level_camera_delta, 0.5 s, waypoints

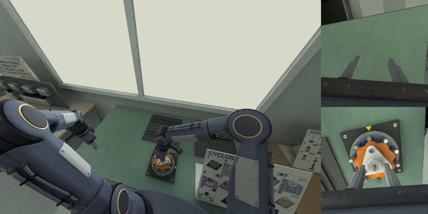R 17 650 295, 0 100 0, -36 0 -93, 40. L -405 582 337, 0 100 0, -87 0 49, 60. Base. Camera 763, 0 65 76, 100 0 0

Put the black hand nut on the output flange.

R543478525500504500511 L500500500 B500500500
